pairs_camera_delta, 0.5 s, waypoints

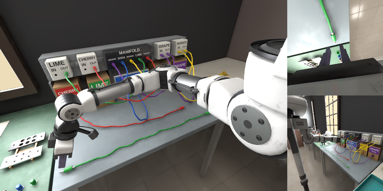R -288 228 468, -32 87 37, 39 48 -79, 29. Base. Camera 499, -5 -84 -54

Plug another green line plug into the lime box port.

position x=+9 y=+40 z=+29 rotation rx=-6.0 ry=-7.1 rz=+12.8 | base forward=+1 left=+0 turn_left=+0.0
